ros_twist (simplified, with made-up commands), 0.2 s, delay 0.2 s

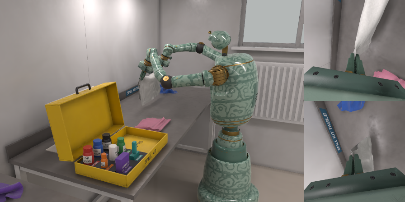R 654 -146 250, 44 1 -90, -90 1 -44, 4. L 655 154 248, 43 0 -90, -90 0 -43, 3. Base. Camera -252 1864 667, 41 -86 -30, -90 -43 -1

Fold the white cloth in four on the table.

right_twist: {linear: {x: -0.001, y: 0.000, z: 0.002}, angular: {x: 0.00, y: 0.00, z: 0.00}}
right_gripper: {position: 0.006}
left_twist: {linear: {x: -0.003, y: 0.000, z: 0.002}, angular: {x: 0.00, y: 0.00, z: 0.00}}
left_gripper: {position: 0.004}
cmd_vel: {linear: {x: -0.003, y: 0.000}, angular: {z: 0.00}}
